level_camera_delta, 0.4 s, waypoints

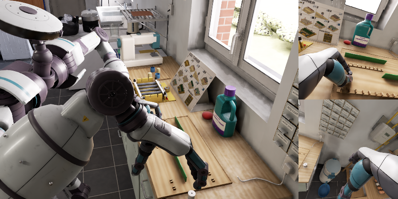R 44 444 398, 0 100 0, 99 0 -17, 119, tips 21 -14 152, 30 130 154, 6 130 155. L 53 894 1200, 35 71 -61, -87 1 -49, 2, tips 22 -42 153, 24 -74 155, 9 -56 79. Base. Camera 922, 0 52 85, 100 -1 0

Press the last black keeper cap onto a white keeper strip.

R500500500t500500500i500500500m500500500 L500501500500500500498t501488496i501511496m500500500 B500500500
